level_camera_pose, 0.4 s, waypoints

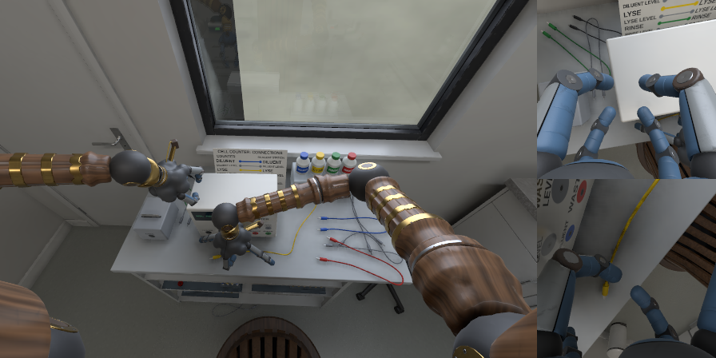R -125 836 318, -1 100 0, -30 0 -95, 24, tips 0 -22 163, 146 0 157, 0 22 163, -146 0 157. L -282 607 470, 11 86 49, 81 -36 46, 56, tips 0 37 179, 38 -1 179, 0 -38 179, -38 0 179. Base. Head 0 50. Camera 1742, 0 77 64, 100 0 0
R469709329499600500470500405024t500500500i500500500m500500500r500500500 L429652368511586549581464546056t500500500i500500500m500500500r500500500 B500500500 E500500

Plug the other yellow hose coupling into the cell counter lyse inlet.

R468694326500600500501500400025 L428652367511587549581464546056t500501500
